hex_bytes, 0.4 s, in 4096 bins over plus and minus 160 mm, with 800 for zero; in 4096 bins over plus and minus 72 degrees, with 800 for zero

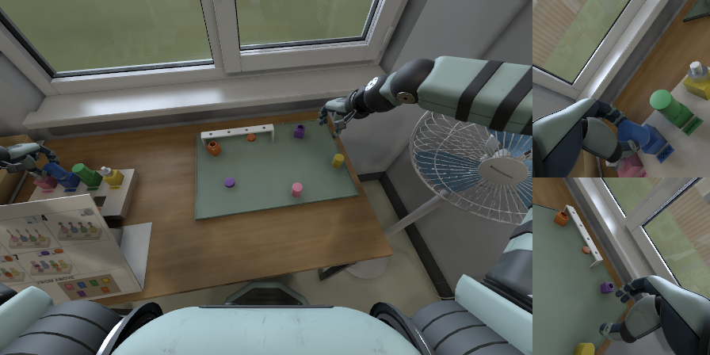R 183 444 454, 0 100 1, -41 -1 91, 46, tips 12 10 104, 20 69 106, 5 69 105, -9 33 55. L -636 515 363, 0 100 0, 7 0 -100, 26, tips 13 -18 104, 19 -57 105, 6 -56 105, -9 -36 47. Base. Head 0 57. Camera 1398, 0 84 54, 100 0 0

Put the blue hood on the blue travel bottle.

8008008008008008006DC800800800800800800800800800800800800806806850800800800DCE7F488F8338107AF81B8067BF826800800800800800800800800
